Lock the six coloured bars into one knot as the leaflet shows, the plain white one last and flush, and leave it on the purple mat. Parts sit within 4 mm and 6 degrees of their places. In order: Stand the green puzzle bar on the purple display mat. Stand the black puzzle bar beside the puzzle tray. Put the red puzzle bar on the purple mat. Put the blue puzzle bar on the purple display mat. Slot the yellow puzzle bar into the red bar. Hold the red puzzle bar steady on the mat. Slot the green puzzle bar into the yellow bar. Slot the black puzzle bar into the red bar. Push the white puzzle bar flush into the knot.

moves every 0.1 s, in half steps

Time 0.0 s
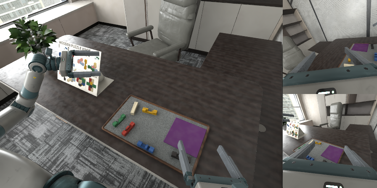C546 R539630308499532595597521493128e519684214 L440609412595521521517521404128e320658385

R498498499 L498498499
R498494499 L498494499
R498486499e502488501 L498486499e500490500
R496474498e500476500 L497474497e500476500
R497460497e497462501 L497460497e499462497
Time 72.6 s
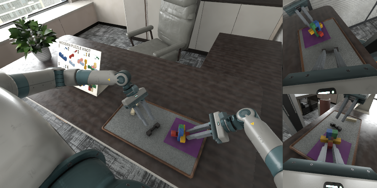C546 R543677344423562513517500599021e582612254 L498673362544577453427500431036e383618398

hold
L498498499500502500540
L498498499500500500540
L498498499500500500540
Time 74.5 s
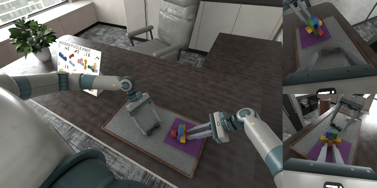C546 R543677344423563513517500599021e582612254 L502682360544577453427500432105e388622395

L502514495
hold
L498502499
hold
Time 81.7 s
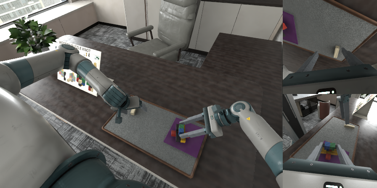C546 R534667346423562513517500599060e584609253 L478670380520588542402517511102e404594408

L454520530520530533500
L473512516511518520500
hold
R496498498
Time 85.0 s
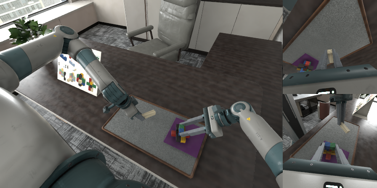C546 R534667346422562513517500599043e584609253 L489671368537592515461500592020e408576412

L557480422499594487500e529446500
L559486423500582485500e538464493
L559492428502568486500
L556500438501546487500
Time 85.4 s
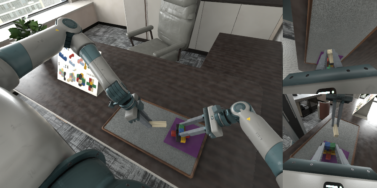C546 R534667346423562513517500599043e584609253 L499669355547588496508500600020e415569411

L550506452501528492500
L535510470
L522508486
L510506493
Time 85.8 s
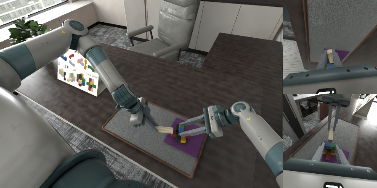C546 R534667345422562513517500599043e584609253 L506671350548587492517500599020e422570409

hold
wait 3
L500498500
L503500499499500497500
L505502498
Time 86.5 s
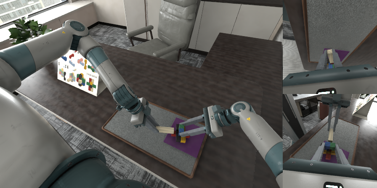C546 R534667345422562513517500599043e584609253 L507671350549587492516500599020e422571408

L507504499
L510502498
L511502496
L511500496
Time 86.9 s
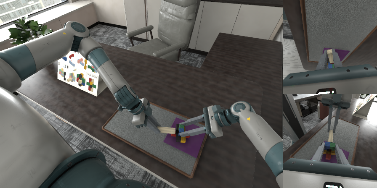C546 R534667345422562513517500599043e584609253 L509672350549587492516500599020e423572408

L512500497
L512498497
L512498497
L510498498
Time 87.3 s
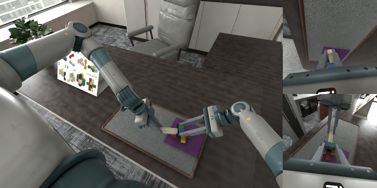C546 R534667345422562513517500599043e584609253 L511672349549587492516500599020e426572407

L510498498
L512498499
L512498497
L512498497
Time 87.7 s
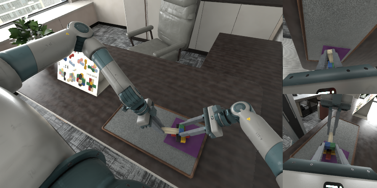C546 R534667346422562513517500599043e584609253 L514672349549587491517500599020e428572406

L512498497501500498500
L512498497
L512498497
L512498497
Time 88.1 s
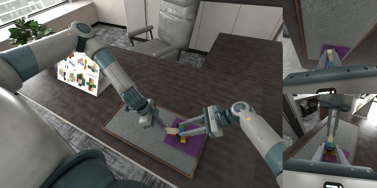C546 R534667346422562513517500599043e584609253 L516672349550586492517500599020e430572405

L512498497
L511498496
L511498496
L510498498
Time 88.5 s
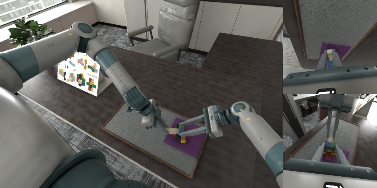C546 R534667345422562513517500599043e584609253 L519672348550586492517500599020e432572405

L512498497
L512498497
L512498497
L512498497
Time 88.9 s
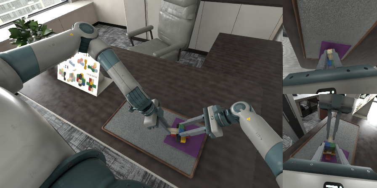C546 R534667345422562513517500599043e584609253 L521672348550586492517500599020e434572404

L512498497
L512498499
L510498498
L511498496
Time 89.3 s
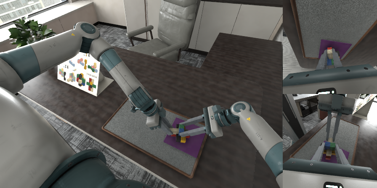C546 R534667345422562513517500599043e584609253 L523672347550586492517500599020e436571403

L511498496
L511498496
L507498499
hold
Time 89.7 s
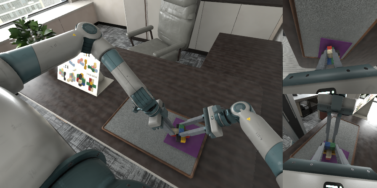C546 R534667345422562513517500599043e584609253 L526672347550586492517500599020e438571402

hold
L498498499
hold
hold
R498498499
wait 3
R498498499500500500521 L498498499500500500518
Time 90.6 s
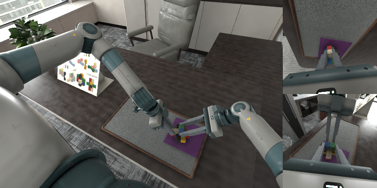C546 R534667346422562513517500599043e584609253 L526672347550586492517500599020e438571402

hold
hold
hold
R498496499 L496496500
R501492498 L491490500
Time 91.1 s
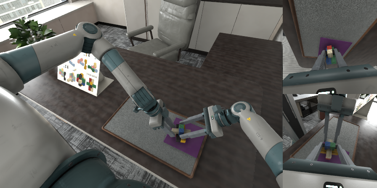C546 R534667345422562513517500599064e584609253 L526672347550586492517500599038e438571402

R510484498 L488480501
R522470495 L481462503
R535454491 L474442504
R549436489 L463420505
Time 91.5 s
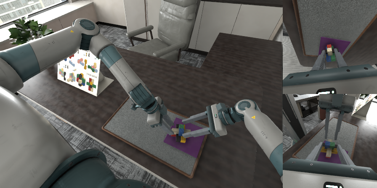C546 R538663345422562513517500599064e585607252 L524667348550586492517500599038e435567403

R558422489 L458404505
R560414488 L456396506
R556420488 L461402504
R543434491 L468422503
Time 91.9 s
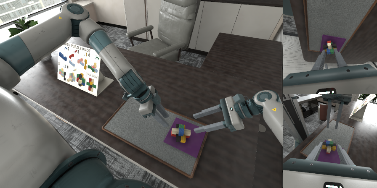C546 R549650343422562513517500599064e588600250 L517650349550586492516500599038e429553407

R527456494 L477446503e481446503
R512476497 Le491468500
L494488499
hold
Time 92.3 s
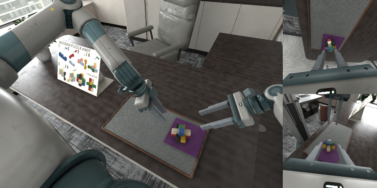C546 R553644342422562513517500599064e589597250 L514643349550586492517500599038e426546407

hold
hold
hold
hold
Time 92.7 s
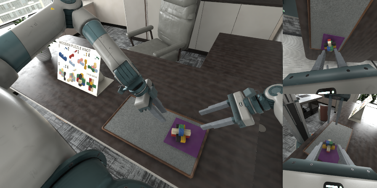C546 R553644342422562513517500599064e589597250 L514643349550586492517500599038e426546407

hold
R496498498
hold
hold
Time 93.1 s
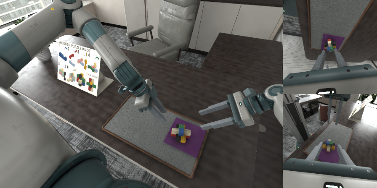C546 R553644342422562513517500599064e589597250 L514643349550586492517500599038e426546407

hold
hold
hold
hold
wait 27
done
